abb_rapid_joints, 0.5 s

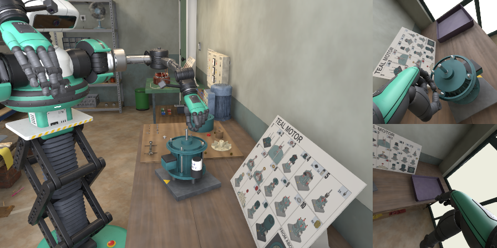R joints 109 60 -70 113 -99 95 -129, 462 -213 424, 0 0 -100, 100 0 0, 96, tips 15 -12 123, 21 106 124, 4 106 125, -13 107 122, -28 104 102. L joints 95 68 -96 104 82 -48 13, 534 255 182, 0 -1 -100, -90 44 0, 1, tips 18 -34 106, 19 -56 108, 6 -44 64, -10 -41 58, -22 -42 52. Torso joints 305. Base. Camera 1041 -469 539, -56 75 -35, 80 60 0
T_ROB_R: MoveAbsJ [108.9,60.4,-69.5,113.4,-99.2,95.4,-129.3], vmax, fine, tool0;
T_ROB_R: g_MoveTo 96.0;
T_ROB_R: Set_thumb [15.0,-12.0,123.1];
T_ROB_R: Set_index [21.1,105.6,124.2];
T_ROB_R: Set_middle [4.0,106.3,125.3];
T_ROB_R: Set_ring [-12.5,106.7,121.6];
T_ROB_R: Set_little [-28.1,104.4,102.2];
T_ROB_L: MoveAbsJ [94.7,68.5,-95.9,104.1,81.7,-48.5,13.1], vmax, fine, tool0;
T_ROB_L: g_MoveTo 0.9;
T_ROB_L: Set_thumb [17.8,-34.3,106.4];
T_ROB_L: Set_index [18.5,-56.1,108.1];
T_ROB_L: Set_middle [6.4,-44.3,64.5];
T_ROB_L: Set_ring [-10.3,-41.5,57.9];
T_ROB_L: Set_little [-21.5,-41.6,52.1];
Set_torso [305.2];
Set_base [0.0,0.0,0.0];

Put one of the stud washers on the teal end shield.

T_ROB_L: MoveAbsJ [94.0,68.7,-96.1,104.3,81.1,-47.2,13.3], vmax, fine, tool0;
T_ROB_L: g_MoveTo 0.0;
T_ROB_L: Set_thumb [18.2,-37.8,105.0];
T_ROB_L: Set_index [19.6,-52.5,106.4];
T_ROB_L: Set_middle [6.4,-44.4,64.5];
T_ROB_L: Set_ring [-10.5,-41.7,57.9];
T_ROB_L: Set_little [-20.6,-40.7,52.5];
